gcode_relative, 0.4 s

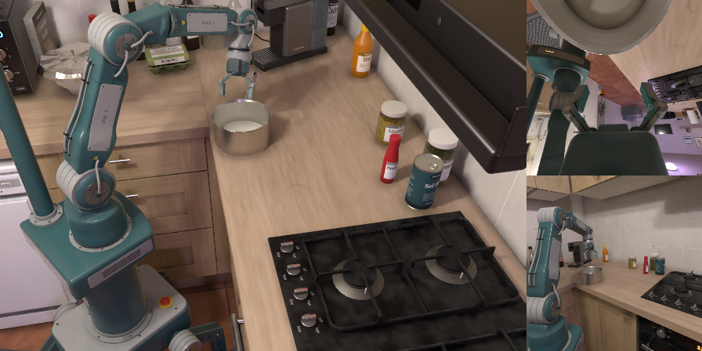R 460 -78 1097, -33 -22 -92, 50 -87 3, 70. Camera -328 -980 1823, 54 54 -65, 71 -70 0

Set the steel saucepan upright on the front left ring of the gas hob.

G91 G1 X80.2 Y60.8 Z-29.8 A-1.2 B4.2 C4.9 S69.8
